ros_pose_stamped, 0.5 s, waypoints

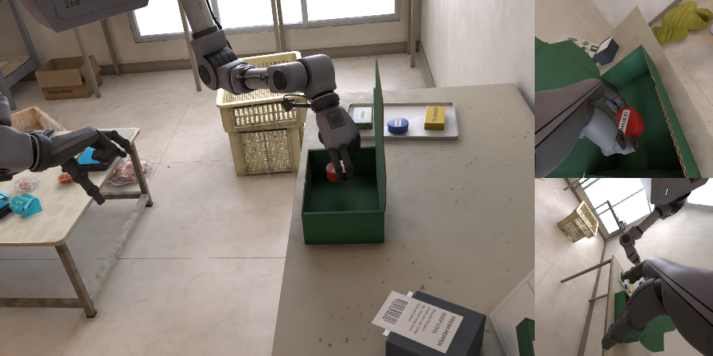R 399 -183 1014, 24 50 -83, -55 78 31, 96, tips 15 -13 123, 26 104 125, 5 106 125, -11 40 66, -27 37 60. L 547 262 870, 5 12 -99, -91 42 1, 49, tips 15 -13 124, 23 -78 126, 5 -76 125, -12 -44 55, -28 -40 51. Base. Camera 1285 -403 1512, -71 45 -54, 60 79 -13
right_pose: {position: {x: 0.3990, y: -0.1834, z: 1.0142}, orientation: {x: -0.254, y: 0.923, z: 0.218, w: 0.191}}
right_gripper: {position: 0.0960}
right_thumb: {thumb_x: 0.0147, thumb_y: -0.0125, thumb_z: 0.1229}
right_index: {index_x: 0.0258, index_y: 0.1041, index_z: 0.1249}
right_middle: {middle_x: 0.0050, middle_y: 0.1063, middle_z: 0.1253}
right_ring: {ring_x: -0.0113, ring_y: 0.0403, ring_z: 0.0663}
right_little: {little_x: -0.0270, little_y: 0.0374, little_z: 0.0595}
left_pose: {position: {x: 0.5468, y: 0.2618, z: 0.8700}, orientation: {x: -0.537, y: 0.841, z: 0.039, w: 0.056}}
left_gripper: {position: 0.0492}
left_thumb: {thumb_x: 0.0150, thumb_y: -0.0128, thumb_z: 0.1244}
left_index: {index_x: 0.0233, index_y: -0.0777, index_z: 0.1258}
left_middle: {middle_x: 0.0050, middle_y: -0.0763, middle_z: 0.1253}
left_ring: {ring_x: -0.0118, ring_y: -0.0435, ring_z: 0.0553}
left_little: {little_x: -0.0277, little_y: -0.0401, little_z: 0.0505}
base: {forward: 0.0000, left: 0.0000, turn_left: 0.000}

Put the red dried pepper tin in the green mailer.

right_pose: {position: {x: 0.3994, y: -0.1833, z: 1.0144}, orientation: {x: -0.254, y: 0.923, z: 0.219, w: 0.191}}
right_thumb: {thumb_x: 0.0148, thumb_y: -0.0119, thumb_z: 0.1235}
right_index: {index_x: 0.0262, index_y: 0.1050, index_z: 0.1246}
right_middle: {middle_x: 0.0050, middle_y: 0.1057, middle_z: 0.1253}
right_ring: {ring_x: -0.0112, ring_y: 0.0405, ring_z: 0.0663}
right_little: {little_x: -0.0269, little_y: 0.0375, little_z: 0.0594}
left_pose: {position: {x: 0.5476, y: 0.2607, z: 0.8223}, orientation: {x: -0.538, y: 0.840, z: 0.038, w: 0.057}}
left_gripper: {position: 0.0345}
left_thumb: {thumb_x: 0.0167, thumb_y: -0.0220, thumb_z: 0.1235}
left_index: {index_x: 0.0233, index_y: -0.0728, index_z: 0.1248}
left_middle: {middle_x: 0.0050, middle_y: -0.0724, middle_z: 0.1245}
left_ring: {ring_x: -0.0116, ring_y: -0.0436, ring_z: 0.0552}
left_little: {little_x: -0.0273, little_y: -0.0393, little_z: 0.0510}
